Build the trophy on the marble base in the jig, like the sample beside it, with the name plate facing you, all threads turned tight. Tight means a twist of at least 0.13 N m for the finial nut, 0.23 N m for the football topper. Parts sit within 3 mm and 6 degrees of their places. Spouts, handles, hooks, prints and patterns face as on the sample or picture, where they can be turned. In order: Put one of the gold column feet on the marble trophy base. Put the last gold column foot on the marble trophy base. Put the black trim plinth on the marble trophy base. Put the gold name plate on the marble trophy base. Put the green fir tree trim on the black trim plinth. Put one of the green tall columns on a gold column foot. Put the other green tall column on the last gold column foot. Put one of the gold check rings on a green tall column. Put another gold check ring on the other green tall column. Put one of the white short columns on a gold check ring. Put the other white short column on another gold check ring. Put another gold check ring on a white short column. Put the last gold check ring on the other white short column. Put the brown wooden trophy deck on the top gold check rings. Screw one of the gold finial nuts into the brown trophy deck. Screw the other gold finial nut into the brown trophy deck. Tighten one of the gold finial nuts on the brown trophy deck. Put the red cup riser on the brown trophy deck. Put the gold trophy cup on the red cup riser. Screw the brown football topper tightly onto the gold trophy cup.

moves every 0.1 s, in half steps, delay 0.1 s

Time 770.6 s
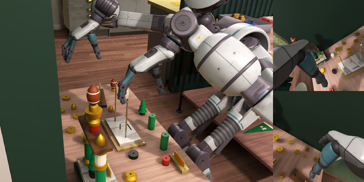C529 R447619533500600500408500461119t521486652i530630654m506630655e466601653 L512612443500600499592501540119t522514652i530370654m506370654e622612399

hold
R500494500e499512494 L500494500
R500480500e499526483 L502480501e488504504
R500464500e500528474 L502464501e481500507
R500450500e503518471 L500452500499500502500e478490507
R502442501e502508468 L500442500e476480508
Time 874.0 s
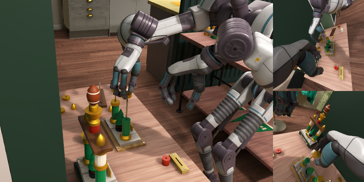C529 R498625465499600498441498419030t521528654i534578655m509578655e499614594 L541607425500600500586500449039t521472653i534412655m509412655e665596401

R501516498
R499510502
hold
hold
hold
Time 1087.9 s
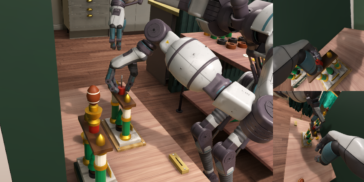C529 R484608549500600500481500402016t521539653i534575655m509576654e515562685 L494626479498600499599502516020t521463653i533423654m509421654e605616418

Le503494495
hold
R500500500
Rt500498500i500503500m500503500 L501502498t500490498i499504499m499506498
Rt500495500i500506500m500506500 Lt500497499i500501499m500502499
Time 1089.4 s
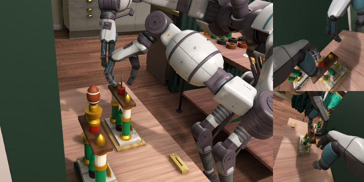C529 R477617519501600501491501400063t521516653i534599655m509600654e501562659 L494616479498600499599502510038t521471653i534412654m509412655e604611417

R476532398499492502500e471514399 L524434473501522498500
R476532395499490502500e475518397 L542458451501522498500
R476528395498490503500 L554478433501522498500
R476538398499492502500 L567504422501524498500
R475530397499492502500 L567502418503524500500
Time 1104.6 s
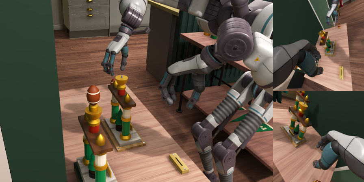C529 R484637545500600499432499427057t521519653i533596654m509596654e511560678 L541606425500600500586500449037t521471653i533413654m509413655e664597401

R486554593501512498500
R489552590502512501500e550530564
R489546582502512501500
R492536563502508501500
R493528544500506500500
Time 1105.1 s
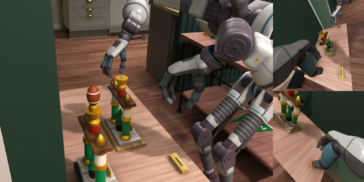C529 R481651568500600499424499435057t521519653i533596654m509596654e523569696 L541607425500600500586500449037t521471653i533413654m509413655e664597401

R497516522
hold
hold
hold
hold
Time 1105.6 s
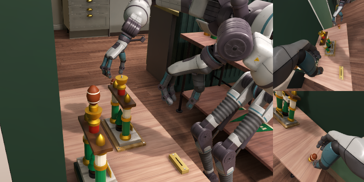C529 R480655574500600499423499437057t521519653i533596654m509596654e527572701 L541607425500600500586500449037t521471653i533413654m509413655e664597401

R500520500t500502500i500499500m500499500
R500540500t500503500
R502556501t500506500i500498500m500497500
R500556500t500500501i500501500m501500500e490512490
R500546500t500503500i500498500m500498500e489508488
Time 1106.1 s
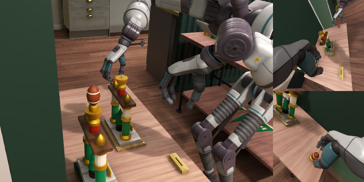C529 R480661574500600500423500437053t521522653i533595654m509595654e526574699 L541607425500600500586500449037t521471653i533413654m509413655e664597401

R500532500t500498500i500499500m501500500
R500516500t500499500
R500506500m500501500
hold
hold
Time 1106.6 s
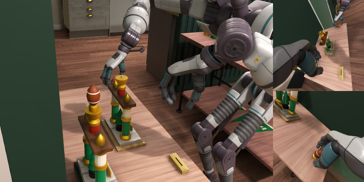C529 R480669574500600499423500437052t521522653i533594654m509594654e525575698 L541607425500600500586500449037t521471653i533413654m509413655e664597401

Rt500504500i500497500m500496500
Rt500505500i500496500m500495500
Rt500505500i500496500
Rt500504500i500496500m500495500
Rt500504500i500496500m500495500
Rt500504500i500496500m500495500
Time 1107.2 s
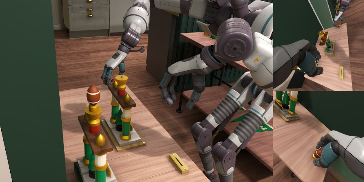C529 R480669574500600499423499437042t521527653i533590654m509589654e525575698 L541607425500600500586500449037t521471653i533413654m509413655e664597401

Rt500504500i500496500m500495500
Rt500504500i500496500m500495500
Rt500504500i500497500m500495500
Rt500499500i500497501m500501500
Ri500496501
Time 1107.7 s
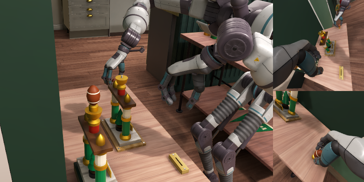C529 R480669574500600499423499437032t522531654i533583654m509583655e525575698 L541607425500600500586500449037t521471653i533413654m509413655e664597401

Ri500495500
Rt500505499i500499499m500498499
Rt501510498i500498499m500495499
Rm500496499
Ri499497499
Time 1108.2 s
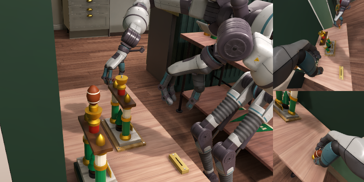C529 R480669574500600500423500437031t521531653i534582655m509583654e525575698 L541607425500600500586500449037t521471653i533413654m509413655e664597401

R500488500t501509499i499495499m500496499
R500468500500498500500t501510498m500495498
R500442500500494500500
R501418498501492498500
R502406490500490500500e507468507
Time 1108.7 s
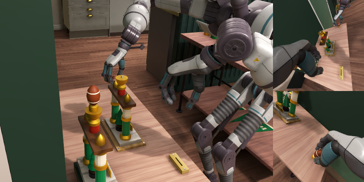C529 R480663574500600500424499435029t522533653i534581655m509582654e526574699 L541607425500600500586500449037t521471653i533413654m509413655e664597401

R505408472500488500500t500510498e495466489
R507420449500488500500e476460471
R507434427501488498500t500511497i499494498e457466450
R508440413501488498500t501510498i499495499e446460431
R509446404500488500500e443458421
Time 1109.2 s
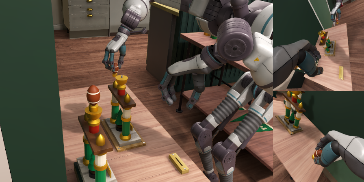C529 R481641565500600500430500428029t522533653i533581655m509582654e523565695 L541607425500600500586500449037t521471653i533413654m509413655e664597401

R512446403500488500500e447456419
R512448403500488500500e451460417
R512448403500488500500e455464417
R510444402499488502500e461460416
R512446403499488502500e465462414
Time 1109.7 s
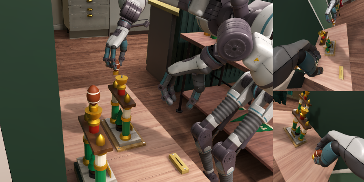C529 R484627540500600500438500421029t522532653i533581655m509582654e510555675 L541607425500600500586500449037t521471653i533413654m509413655e664597401

R512446403497488500500e470460413
R512448403498488499500
R510446402500488500500
R510448402500488500500e480468410
R510448402499490502500e484468411
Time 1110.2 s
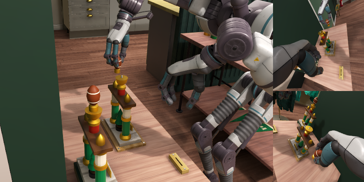C529 R487614515500600500447500415029t522532653i533581655m509582654e502545652 L541607425500600500586500449037t521471653i533413654m509413655e664597401

R511446405499490502500e489470412
R512446403499488502500e491472411
R511448405498488499500e495476413
R510448405498488499500e497480410
R511458415497490500500t500510498i500495498e499486421
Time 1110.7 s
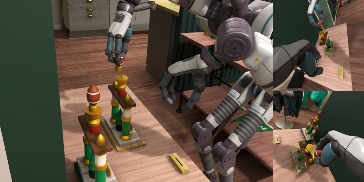C529 R489600490500600500456500410029t522532653i533581655m509582654e499537629 L541607425500600500586500449037t521471653i533413654m509413655e664597401

R508472430499490502500e500492437
R505494455499492502500
R502514477500494500500
R501520491498496499500
R500512497
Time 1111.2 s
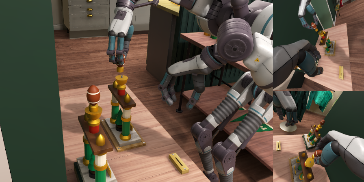C529 R491595474500600501464501407029t521532653i534581654m509582654e499536614 L541607425500600500586500449037t521471653i533413654m509413655e664597401

hold
R500500500
hold
hold
R499500502
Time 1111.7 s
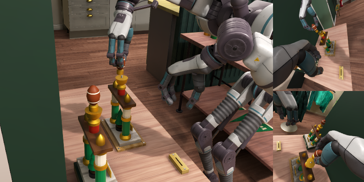C529 R491597474500600500464500407029t521532653i534581654m509582654e498537613 L541607425500600500586500449037t521471653i533413654m509413655e664597401

hold
hold
R506506516
R508514530
R507518532
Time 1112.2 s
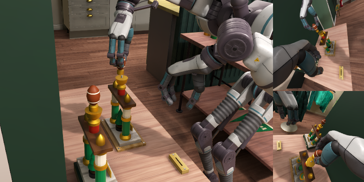C529 R492598476500600500464500407029t521532653i534581654m509582654e498538615 L541607424500600500586500449037t521471653i533413654m509413655e664597401

R503518519
R503520507e499502504
R500520500
hold
R500504500
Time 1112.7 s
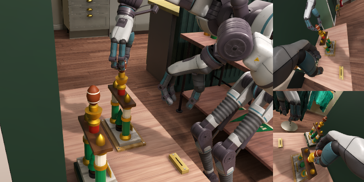C529 R493602479500600500464500407029t522532653i534581654m509582654e498539619 L541607425500600500586500449037t521471653i533413654m509413655e664597401

Rt501511498m499495499
Rt501510498
R497502500500506500500t501512497i499494499m499494498
R499502502500530500500t501513497e501496491
R499502502502558501500t500514497i499493499m500493498e495514479
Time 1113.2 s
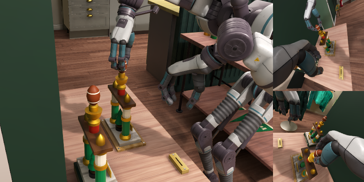C529 R493602479500600500461500408029t522533653i534581654m509582654e498539619 L541607425500600500586500449037t521471653i533413654m509413655e664597401

R500502500502576501500e486542464
R497502500502590501500t500513497i498492498e491530443
R497502500502592501500
R500502500500564503500
hold
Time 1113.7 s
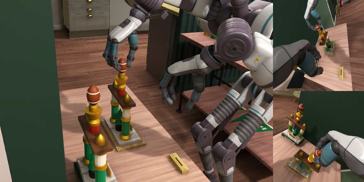C529 R493602479501600500411501455028t522533653i534581655m509581654e496543608 L541607425500600500586500449037t521471653i533413654m509413655e664597401

hold
hold
R499500502t500507499i499497499m500497499
Rt499500500i500499500m500500501
Ri500501500m500501500
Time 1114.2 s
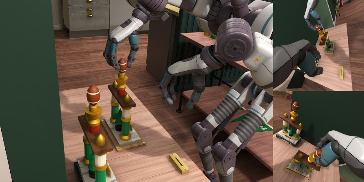C529 R493602479500600500409500459029t522532653i534582655m509582654e497542605 L541607425500600500586500449037t521471653i533413654m509413655e664597401

R499500502500500500500t500499500
R499502502i500501500m500501500
R497502500t500499500i500501500m500502500
R492504497t499496500i500504500m500504500
R487504491e502496494
R492504480t499497499
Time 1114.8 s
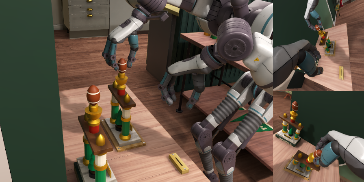C529 R492603479500600500409500459036t522529654i534584655m509585655e497542605 L541607425500600500586500449037t521471653i533413654m509413655e664597401

R502502472t500500499
R526502477t501503499
R544500489
R529500508t501503500
R501498523
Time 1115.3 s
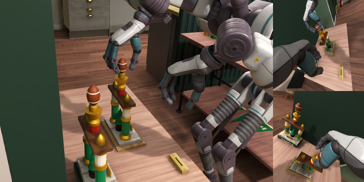C529 R496603474500600500409500459041t522526653i534587655m509587655e498542600 L541607424500600500586500449037t521471653i533413654m509413655e664597401

R487500532t500502500e498496530
R489500534
R489498529m500496499
R486498527
R488500531
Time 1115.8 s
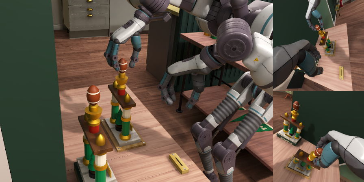C529 R494603481500600499409500459041t522528653i535590655m509588655e497541606 L541607425500600500586500449037t521471653i533413654m509413655e664597401

R489500529i499496499m500501500
R479500505m500501500
R472500473i499495499e502498477
R487500459
R508500461i500501500
